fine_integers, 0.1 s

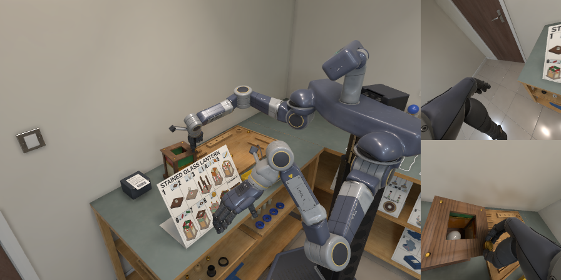R 530 -468 210, 0 0 -100, -22 -98 0, 18, tips 15 30 124, 24 63 126, 7 64 125, -10 43 56, -22 42 51. L 535 210 362, 0 0 -100, -100 0 0, 96, tips 15 12 123, 21 -106 124, 4 -106 125, -13 -107 122, -28 -104 102. Base. Camera 733 759 963, -20 -84 -49, -96 26 -4
53024,-46763,21050,31202,-3407,-3,1787,1504,3030,12412,2366,6261,12560,653,6372,12502,-1022,4274,5592,-2167,4168,5098,53476,20956,36226,22209,-22209,-29,9600,1505,1199,12308,2110,-10567,12423,401,-10621,12529,-1254,-10687,12155,-2814,-10438,10222,0,0,0

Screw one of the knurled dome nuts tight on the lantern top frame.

53012,-46788,21066,31273,-2725,-20,295,1653,3580,12312,2316,5911,12510,653,6172,12452,-1036,4302,5555,-2122,4167,5099,53482,20961,36215,22211,-22211,-39,9600,1505,1199,12308,2110,-10567,12423,401,-10621,12529,-1254,-10687,12155,-2814,-10438,10222,5,-6,-6
